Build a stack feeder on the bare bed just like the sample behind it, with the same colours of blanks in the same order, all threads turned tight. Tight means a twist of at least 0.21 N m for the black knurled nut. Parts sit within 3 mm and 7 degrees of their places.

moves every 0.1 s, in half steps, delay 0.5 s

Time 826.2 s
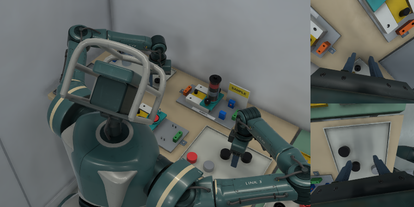C547 R578779452500600500455500411063e600707381 L508782551500600499400500495038e437710533

hold
hold
B501502499
B504508496
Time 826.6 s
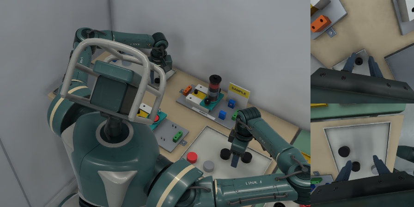C547 R578779452500600500455500411063e599707381 L509786559500600500402500482038e441712533

B509517493
B513525490
B515529488
B515529488
B514526489
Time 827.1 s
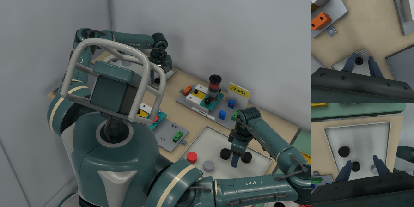C547 R578779452500600500454500411063e599707382 L509786560500600500402500481038e441713535

B510519492
B506510495
hold
hold
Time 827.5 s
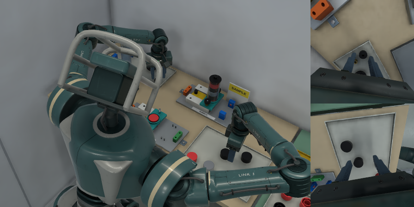C547 R575779460500600500452500412063e594707390 L510787570500600500401500484038e441713548

hold
hold
hold
hold
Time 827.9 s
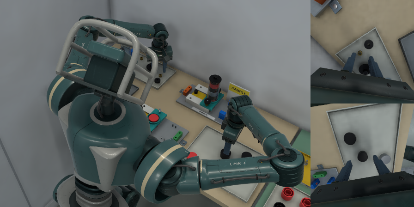C547 R574779466500600500450500413063e591707394 L510787577500600500401500486038e441713554

L503508501500500500497
L504516500500500500494
L507526501
L510530502
L507526501
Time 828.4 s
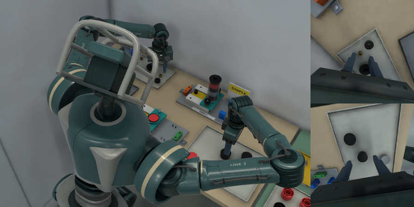C547 R574779465500600500450500413063e592707393 L511787576500600500401500486038e441713554

L503516501
hold
hold
L500500500500500500477
